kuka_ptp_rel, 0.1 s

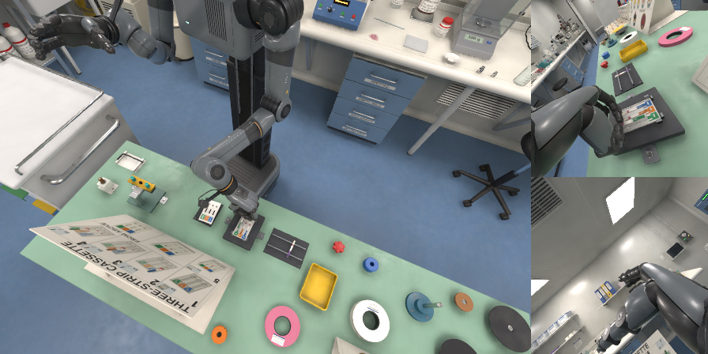R joints 3 15 -35 137 -33 -29 115, 487 -12 504, 50 86 11, 78 -50 38, 96, tips 17 -13 122, 29 106 124, 6 107 125, -18 107 121. L joints 1 8 -8 94 -28 -105 115, 447 374 29, 10 4 -99, 35 -94 0, 0, tips 17 -37 108, 24 -53 109, 6 -44 69, -13 -41 61. Torso joints 773. Camera 683 571 825, -44 -25 -87, -56 83 5

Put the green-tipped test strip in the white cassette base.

L: PTP_REL {A1 0.47, A2 0.04, A3 0.11, A4 -0.69, A5 0.12, A6 0.22, A7 0.09}
L: GRIP(0.1)
